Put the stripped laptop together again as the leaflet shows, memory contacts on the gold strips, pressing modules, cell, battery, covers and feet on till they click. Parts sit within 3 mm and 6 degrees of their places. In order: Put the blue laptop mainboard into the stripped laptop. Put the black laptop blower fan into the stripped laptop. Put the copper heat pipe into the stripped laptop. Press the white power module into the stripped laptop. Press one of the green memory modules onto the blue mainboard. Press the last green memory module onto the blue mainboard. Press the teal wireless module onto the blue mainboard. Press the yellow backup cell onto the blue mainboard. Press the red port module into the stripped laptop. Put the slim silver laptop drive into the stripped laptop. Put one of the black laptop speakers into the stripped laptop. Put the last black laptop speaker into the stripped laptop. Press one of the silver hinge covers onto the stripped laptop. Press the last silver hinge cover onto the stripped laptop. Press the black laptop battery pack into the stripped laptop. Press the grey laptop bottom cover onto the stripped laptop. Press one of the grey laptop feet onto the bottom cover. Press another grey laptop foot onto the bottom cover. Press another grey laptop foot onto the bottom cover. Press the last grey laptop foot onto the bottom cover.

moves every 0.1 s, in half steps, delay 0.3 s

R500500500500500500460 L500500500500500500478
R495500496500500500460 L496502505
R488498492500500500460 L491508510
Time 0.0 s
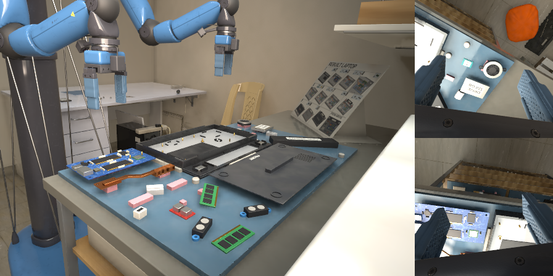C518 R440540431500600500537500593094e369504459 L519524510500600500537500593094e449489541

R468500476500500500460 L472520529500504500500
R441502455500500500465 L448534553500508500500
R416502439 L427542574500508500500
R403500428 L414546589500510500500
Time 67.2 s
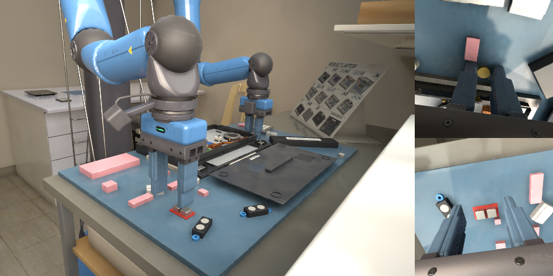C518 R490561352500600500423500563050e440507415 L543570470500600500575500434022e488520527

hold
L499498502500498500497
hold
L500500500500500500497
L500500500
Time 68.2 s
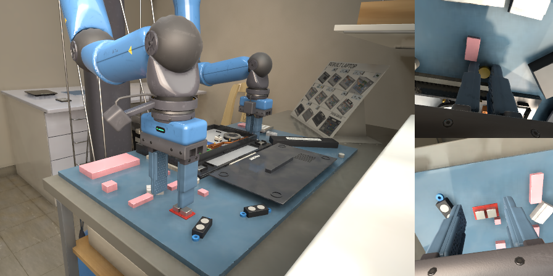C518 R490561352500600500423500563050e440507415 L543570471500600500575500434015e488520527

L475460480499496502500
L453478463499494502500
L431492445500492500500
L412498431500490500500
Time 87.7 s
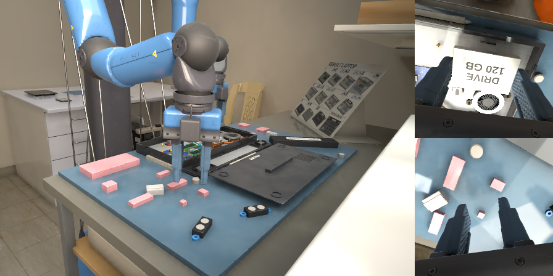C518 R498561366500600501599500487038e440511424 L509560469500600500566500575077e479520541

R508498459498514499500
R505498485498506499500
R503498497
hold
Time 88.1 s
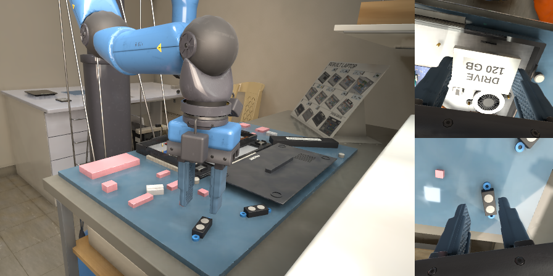C518 R502561346500600501593500463038e449499407 L509560469500600500566500576077e479520541

hold
hold
R500504500500500500490 L498502499
R502508501 L500506500
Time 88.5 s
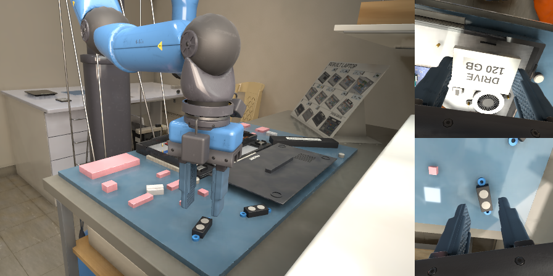C518 R502561345500600500592500461038e450497406 L509560469500600500566500576077e479520541

R502518501 L499512502
R502526501 L499516502
R502530501 L499518502
R502528499 L500516500
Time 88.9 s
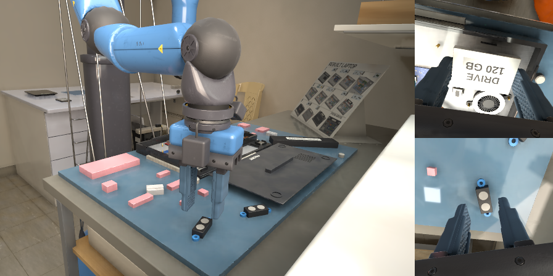C518 R503562345500600500592500461038e450497406 L509561469500600500566500576077e479520541

R500520500 L500512500
R500510500 L500510500
R500504500 L499508502
L499506502
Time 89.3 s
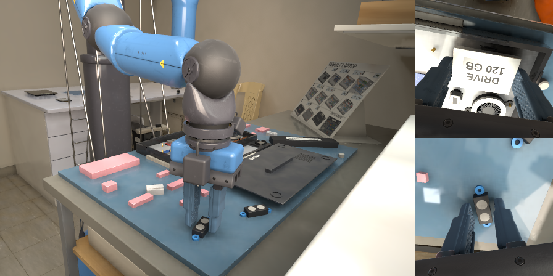C518 R503568345500600500592500461028e451496405 L509565469500600500566500576077e479520542

L500506500
hold
hold
hold
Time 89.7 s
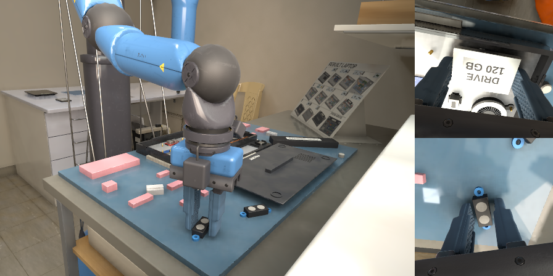C518 R503569345500600500592500461028e451495405 L509567469500600500566500576077e479520542

hold
R500500500500500500472 L500502500500500500510
L500502500500500500507
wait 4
L500500500
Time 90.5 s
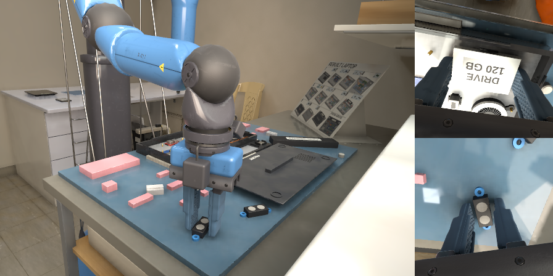C518 R503569345500600500592500461024e451495405 L509567469500600500566500575081e479520542

hold
R499492502 L500496500
R497482503 L502488501
R494470513500502500500 L511478504500500500460
R488456532500504500500 L527468508500500500460
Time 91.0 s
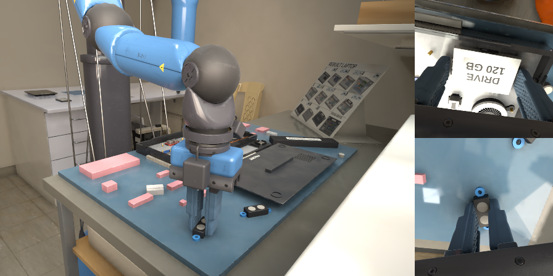C518 R503569345500600500592500461017e451496405 L509567469500600500566500575084e479520542

R479460563502506501500 L553470512500500500460
R467478594502510501500 L582482519
R458494617502512501500 L604494523500502500500
R456500624502514501500 L615500527501502498470
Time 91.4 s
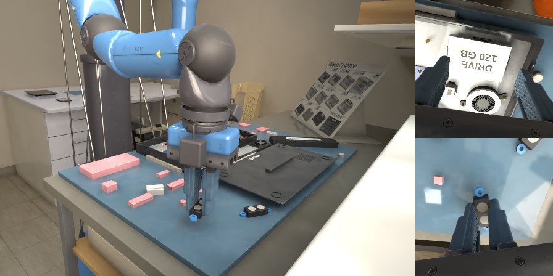C518 R501562350501600499591499459017e448500409 L513562470500600500566500575084e479520541

R455500626502514501500 L621500529501502498500
R455502628501514502500 L622500527
R455502628501514502500 L611500526502502499500
R455502628502514501500 L594498522
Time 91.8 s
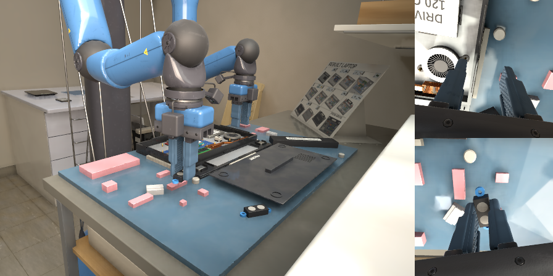C518 R492560375501600500587499451017e436513427 L536561476499600499566501575044e482520533

R453500628502514501500 L569498515501502498500
R453500628502514501500 L539500508
R456500618500512500500 L516500503
R462502603500512500500
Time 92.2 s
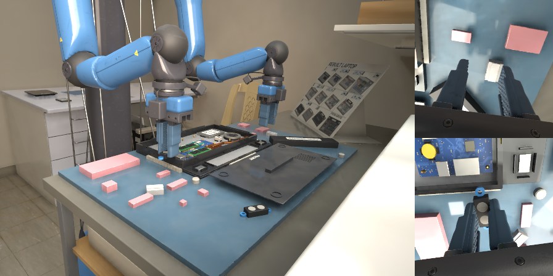C518 R482560402500600500582500442017e420520445 L558561481499600500567501574040e493520525

R472502577502508499500 L500498500501500498500
R484502545502504499500
R494500521502502501500
hold
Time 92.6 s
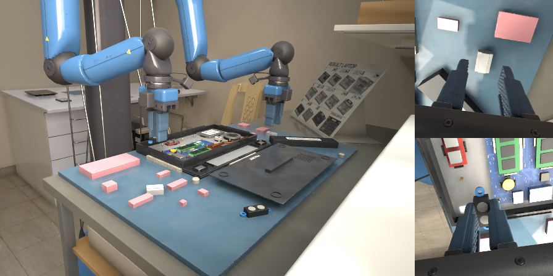C518 R472560426500600499576499435017e402520456 L562561482500600500568500574040e496519524

hold
hold
hold
R498504499
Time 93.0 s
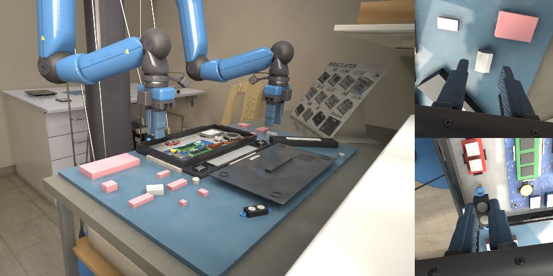C518 R471560430500600500575500434017e398519457 L562561482500600500568500574040e496519524

R498508499
R500512500
R500516500
R500518500
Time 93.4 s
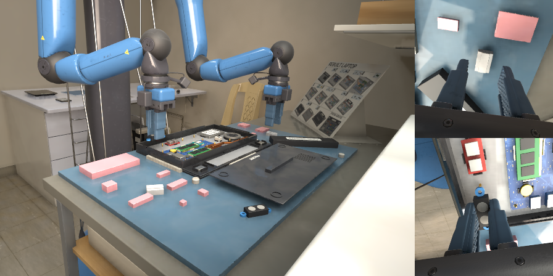C518 R471561430500600500575500434017e398519457 L562561482500600500568500574040e496519524

R500516500
R500514500
R500512500
R500510500
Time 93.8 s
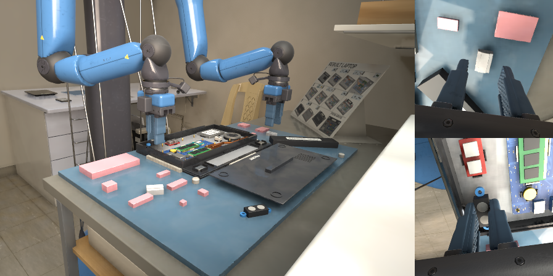C518 R471564430500600500575500434017e397519457 L562561482500600500568500574040e496519524

R500508500
R500506500
hold
hold
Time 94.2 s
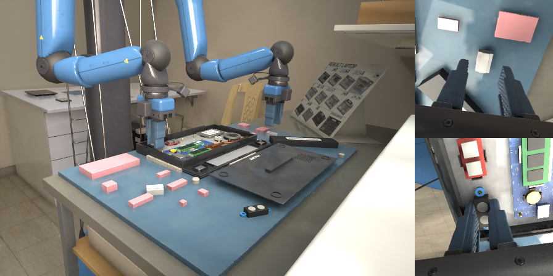C518 R471567430500600500575500434017e396519457 L562561482500600500568500574040e496519524

hold
hold
R500500500500500500510
R500500500500500500507
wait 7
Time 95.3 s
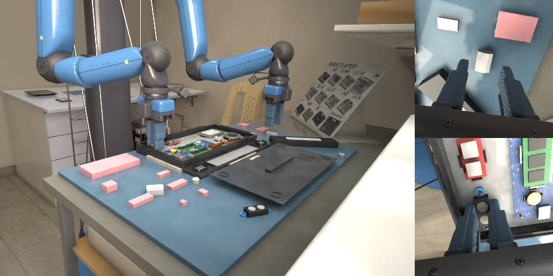C518 R471567430500600500575500434017e396519457 L562561482500600500568500574040e496519524

R499500502
R499496502
R500488500
R507476492500502500500
R515464479500504500500
R532468457500508500512
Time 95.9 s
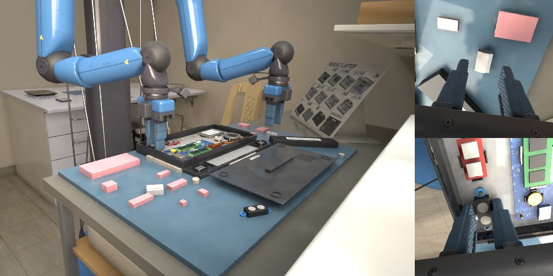C518 R471567430500600500575500434024e396519457 L562561482500600500568500574040e496519524

R553484430500514500500
R570494408500520500500
R578498394500522500500
R582500389500522500500
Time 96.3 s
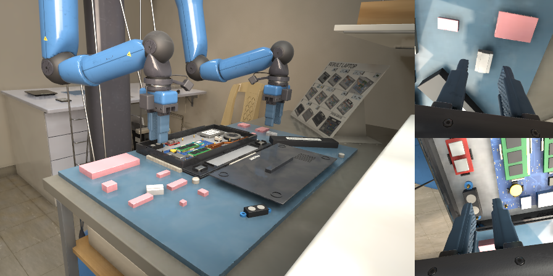C518 R474561426500600500573500432024e402520456 L562561482500600500568500574040e496519524

R582498389498522499500
R581498391498522499500
R582498389498522499500
R579498390498522499500
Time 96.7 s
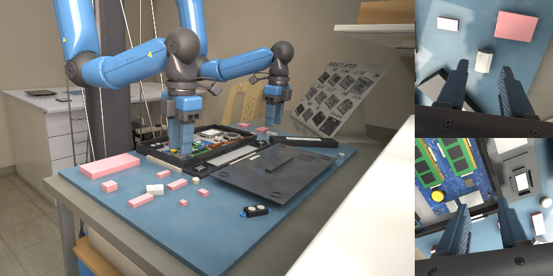C518 R491561404500600501562501421036e424519444 L562561482500600500568500574040e496519524

R581500393498522499500
R574500401498520499500
R564498415498516499500
R553498430499514498500
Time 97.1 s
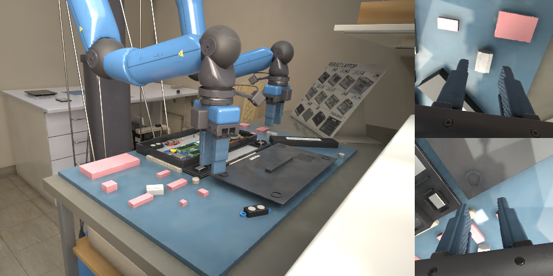C518 R509560380500600501548501412036e445510427 L562561482500600500568500574040e496519524

R534498456499510498500
R517500478
hold
hold
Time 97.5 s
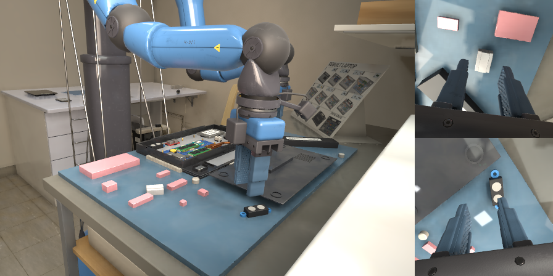C518 R524560361500600501536501407036e462492410 L562561482500600500568500574040e496519524

hold
R502500501
hold
hold
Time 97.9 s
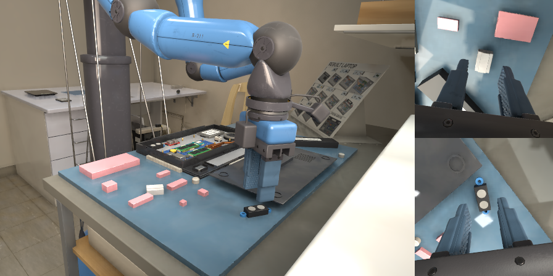C518 R526560358500600500534500406036e465488408 L562561482500600500568500574040e496519524

R499502502500500500492
R499506502
R501516502
R501526502
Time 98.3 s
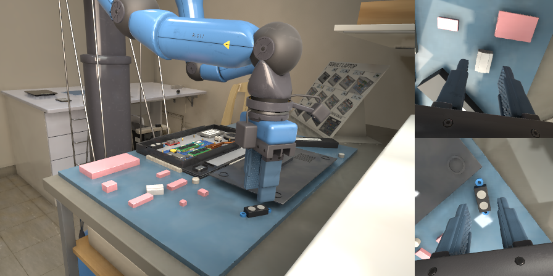C518 R526560358500600500534500406036e465488408 L562561482500600500568500574040e496519524

R499532502
R500530500
R501518498
R500510500
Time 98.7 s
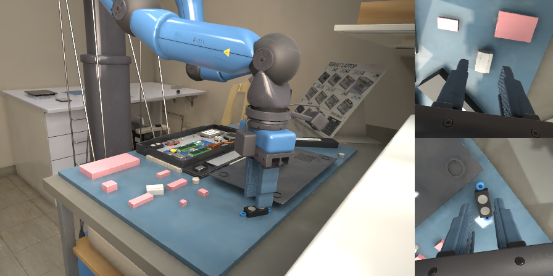C518 R526565359500600500534500406028e466486407 L562561482500600500568500574040e496519524

hold
hold
hold
hold
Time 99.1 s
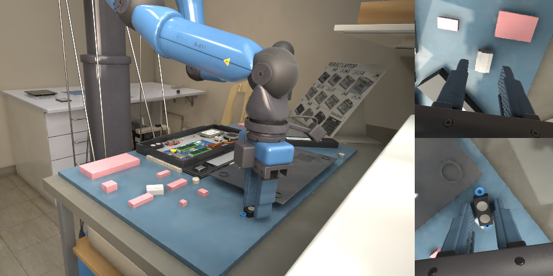C518 R526569359500600500534500406028e467484406 L562561482500600500568500574040e496519524

R500500500500500500472
hold
R500498500
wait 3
R500494500
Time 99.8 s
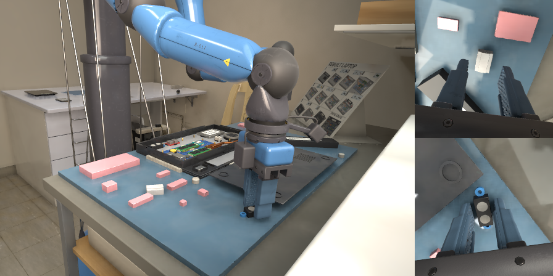C518 R526569358500600500534500406024e467483406 L562561482500600500568500574040e496519524

R499484502
R496472511500498500500
R489460528500496500500
R483460547500494500500
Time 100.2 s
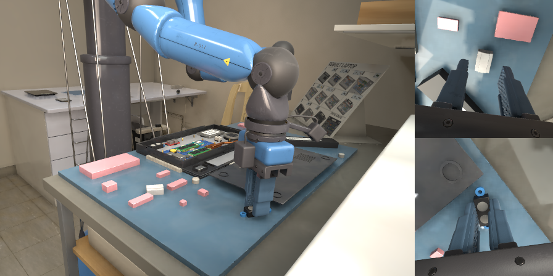C518 R526568358500600500534500406017e467484406 L562561482500600500568500574040e496519524

R475476576500490500500
R466490598501486502500
R461498614501482502500
R459500621502480501500
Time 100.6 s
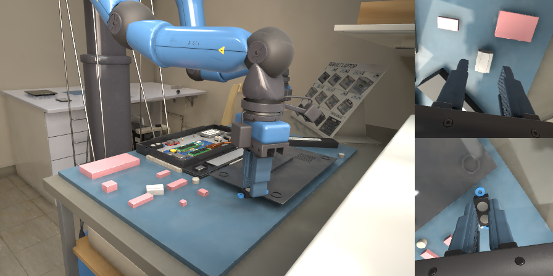C518 R524561364501600500536499407017e461494413 L562561482500600500568500574040e496519524

R458502625502482501500
R456502624501482502500
R456502624501480502500
R458500625502480501500
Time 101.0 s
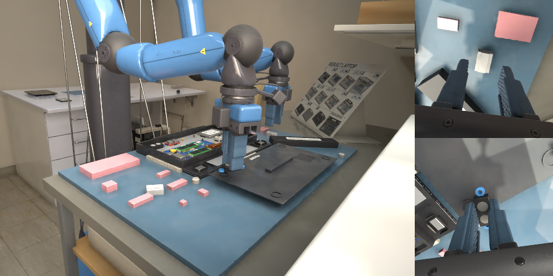C518 R516559387501600500548499412017e448509429 L562561482500600500568500574040e496519524

R457500627502482501500
R457502627502482501500
R458502625502482501500
R459502621502482501500
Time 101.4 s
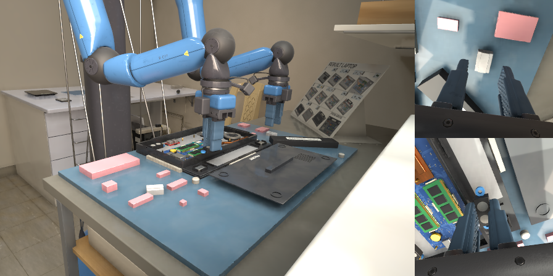C518 R507559414500600500560500420017e434517443 L562561482500600500568500574040e496519524

R463500608502484501500
R470500591502486501500
R480502559502490501500
R489502530
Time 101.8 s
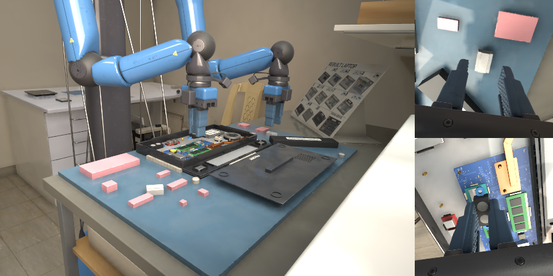C518 R497560441500600500570500429017e420520451 L562561482500600500568500574040e496519524

R496500511
hold
hold
R499502502 L500502500500500500492
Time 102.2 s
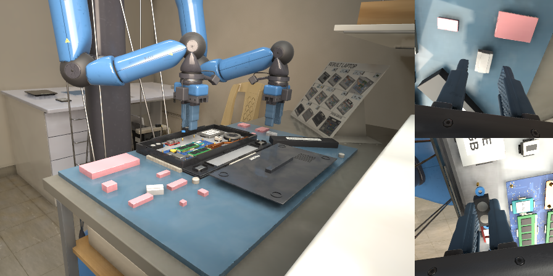C518 R492560454500600500575500434017e415520452 L562561482500600500568500574040e496519524

R499506502 L500508500
R498512501 L499518498
R498516501 L499526498500498500500
R499518502 L500530500
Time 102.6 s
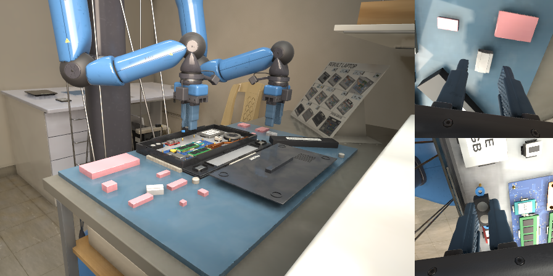C518 R492560455500600500575500434017e414520452 L562561482500600500568500574040e496519524

R500516500 L500530500
R500514500 L499522502
R500512500 L500510500
R500512500
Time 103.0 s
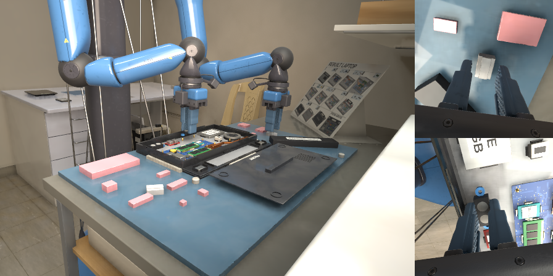C518 R492563455500600500575500434017e414520452 L562566481500600500567500574032e495519524

R500516500500498500500 L500500500
R500518500
hold
hold
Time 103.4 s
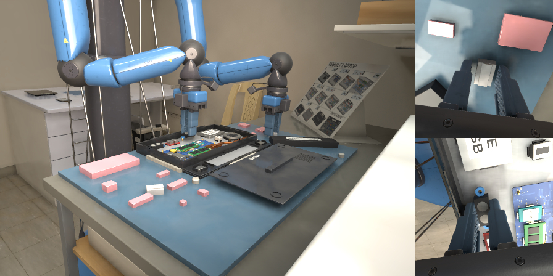C518 R492564455500600500575500434017e413520452 L562569482500600500567500574032e495519524

R500520500
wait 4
L505502497
hold
hold
L502500499
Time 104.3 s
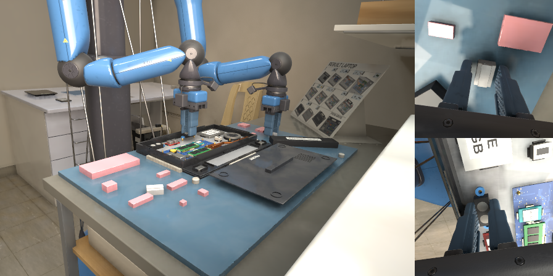C518 R492564455501600500575499434017e413520452 L561569482500600500567500574032e495519524

hold
R498518499
R498516499
R498510499
R498498499
R500484500
R500480500
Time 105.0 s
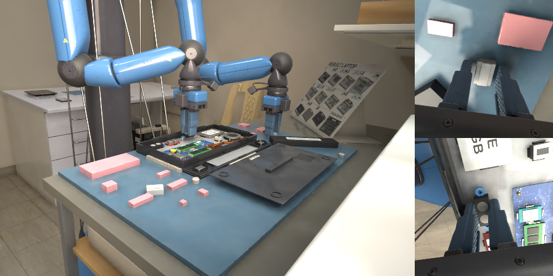C518 R492564455501600500575499434017e413520452 L562569482500600500567500574032e495519524

R499484502
hold
R500498500
hold
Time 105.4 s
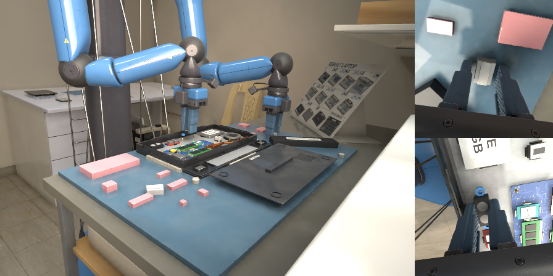C518 R492562455500600500576500435017e414520452 L562569481500600500567500574032e495519524

hold
hold
hold
R500502500
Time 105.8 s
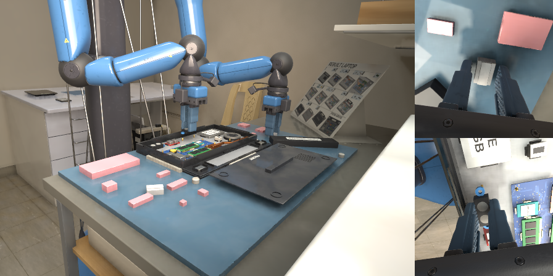C518 R492561455500600500576500434017e414520452 L562569481500600500567500574032e495519524

R501504498
R499508498
R499512498
R501512498
R500510500
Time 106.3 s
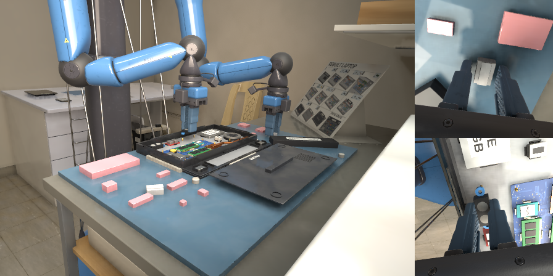C518 R492562455500600500576500434017e414520452 L562569481500600500567500574032e495519524

R500510500
R500512500
R500510500
R500508500
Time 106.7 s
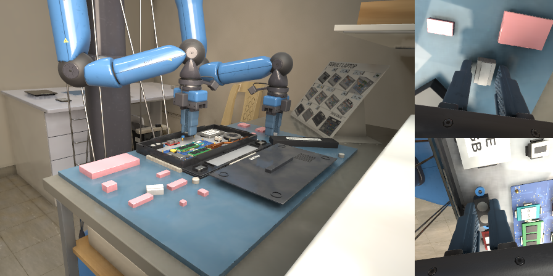C518 R492564454500600500576500434017e413520452 L562569481500600500567500574032e495519524

R500506500
R500504500
hold
hold
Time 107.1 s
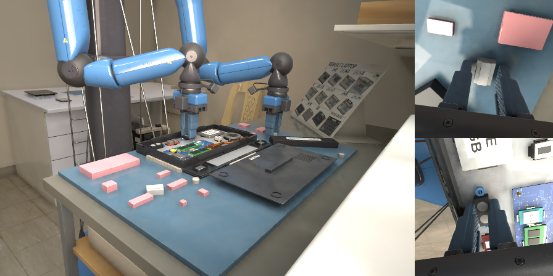C518 R492566454500600500576500434017e413520452 L562569481500600500567500574032e495519524

hold
R500502500500500500510 L500500500500500500468
R500502500500500500507
hold
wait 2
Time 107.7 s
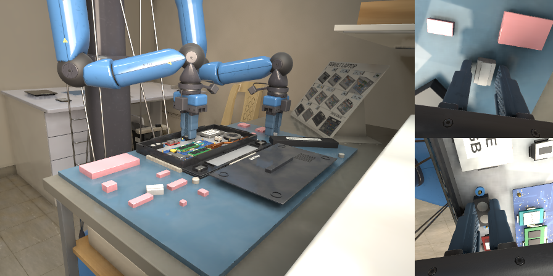C518 R492567454500600500576500434017e413520452 L562569481500600500567500574032e495519524

hold
R499494502 L500494500
R500486500 L500486500500502500500
R498476493500498500500 L496472493500512500500
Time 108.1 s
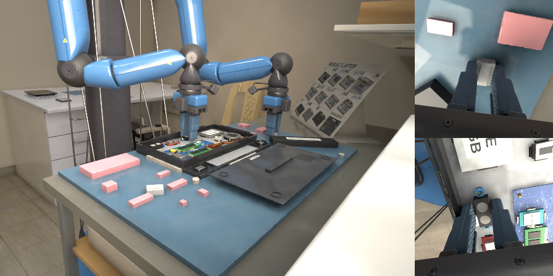C518 R492567454500600500576500434024e413520452 L562569481500600500567500574021e495519524

R498466480500494500500 L491460483500526500500
R493468456500486500526 L483464468500546500500
R487482425500474500500 L473480450500570500500
R483496399500466500500 L469494438500586500500
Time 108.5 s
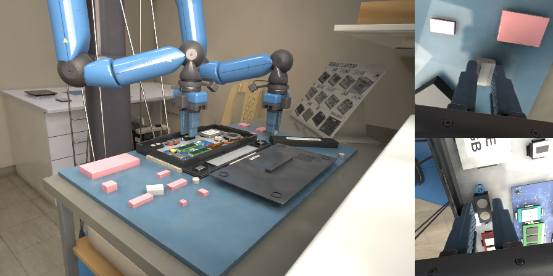C518 R492564454500600500576500435024e413520452 L562566481500600500570500572021e496519524

R479500383498460499500 L465498435500594500500
R478500374498458501500 L464500433500596500500
R480500375498458501500 L466500433500596500500
R480500375498456499500 L469500438499590502500
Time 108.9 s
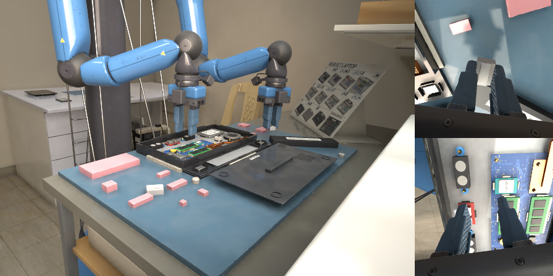C518 R490560439500600501586500449044e413520452 L557561471500600500595500530021e497519521

R478500374498456499500 L472500448499578502500
R478500372498458501500 L479498460500558500500
R480500373498458501500 L486500479500534500500
R481500383498460501500 L495500490498516499500
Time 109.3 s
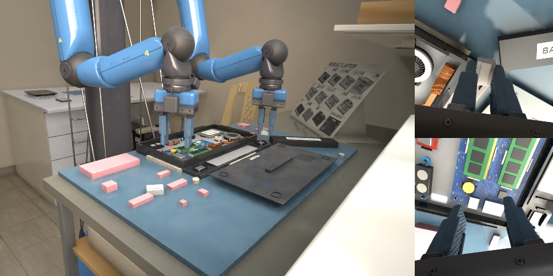C518 R485560412501600501598499479050e417520449 L549561456500600500592500460021e498518515

R482500400498466501500
R487498427498476499500
R494498458500486500500
R497500482499492502500
